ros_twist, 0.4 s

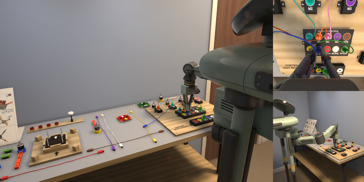R 693 -173 70, 3 0 -100, -1 -100 0, 12. Base. Camera -175 512 539, 88 -35 -31, -39 -92 -5

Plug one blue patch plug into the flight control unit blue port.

twist: {linear: {x: -0.003, y: 0.001, z: -0.024}, angular: {x: 0.00, y: 0.00, z: 0.00}}
gripper: {position: 0.007}
cmd_vel: {linear: {x: 0.000, y: 0.000}, angular: {z: 0.000}}
